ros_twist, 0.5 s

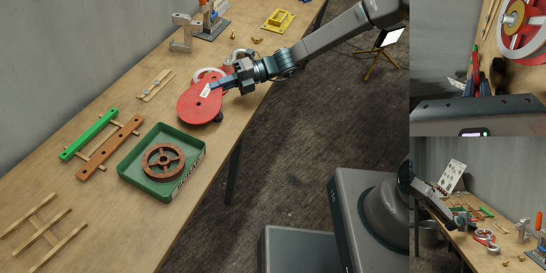R 507 -337 81, 91 34 -25, -18 -22 -96, 8. Camera 465 313 639, 7 -63 -77, -99 -12 1

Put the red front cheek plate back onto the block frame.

twist: {linear: {x: -0.071, y: -0.207, z: 0.029}, angular: {x: 0.19, y: -0.08, z: -0.22}}
gripper: {position: 0.000}
